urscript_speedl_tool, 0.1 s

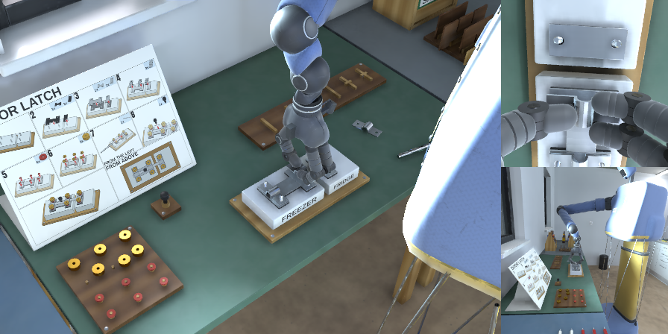R 121 1034 1026, 0 100 0, 63 0 -78, 11, tips 0 -18 159, 15 15 160, -15 15 160. Base. Camera 1111, 1 71 71, 100 -1 0

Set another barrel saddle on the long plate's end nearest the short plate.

speedl(in_tool([0.001, 0.002, 0.012, 0.00, 0.00, 0.00]), a=5)
rq_move(255)
set_thumb([0.000, 0.000, 0.000])
set_index([0.000, 0.000, 0.000])
set_middle([0.000, 0.000, 0.000])
set_base([0.000, 0.000, 0.00])
